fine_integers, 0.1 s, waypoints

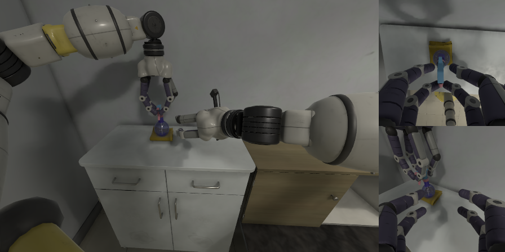R 683 284 161, 51 79 -35, 84 -54 -1, 98, tips 30 -62 234, 29 62 234, -29 62 234, -29 -62 234. L 685 470 194, 3 4 -100, 45 -89 -2, 41, tips 30 33 234, 29 -33 234, -29 -15 235, -29 15 235. Camera 164 41 431, 80 40 -46, 45 -89 0
68267,28426,16050,-19450,-10510,-13428,9806,2952,-6167,23427,2948,6199,23397,-2948,6184,23419,-2948,-6236,23421,68537,46989,19437,-30267,-7118,-631,4084,2956,3323,23445,2948,-3321,23439,-2948,-1511,23478,-2948,1479,23498

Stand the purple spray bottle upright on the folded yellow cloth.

68232,28479,16031,-19491,-10494,-13540,9824,2952,-6158,23429,2948,6200,23404,-2948,6151,23415,-2948,-6237,23426,67761,46616,19543,-30267,-7117,-639,4114,2956,3349,23451,2948,-3260,23465,-2948,-1449,23476,-2948,1416,23495
